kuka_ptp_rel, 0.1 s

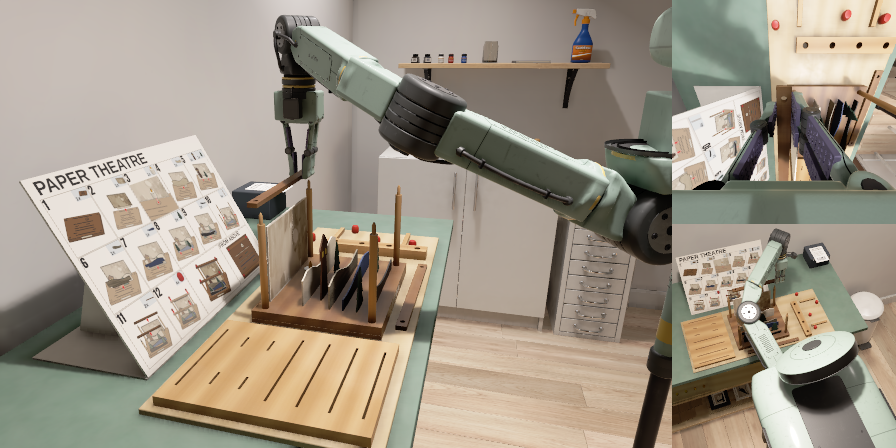R joints -23 113 81 65 72 107 43, 800 -132 1026, 0 0 -100, -100 0 0, 17. Torso joints 589. Base. Camera 466 799 1229, 26 -92 -31, -96 -27 0

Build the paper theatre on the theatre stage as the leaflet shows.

PTP_REL {A1 -2.85, A2 0.19, A3 -1.12, A4 2.77, A5 -0.74, A6 0.11, A7 -0.33}
GRIP(9.8)
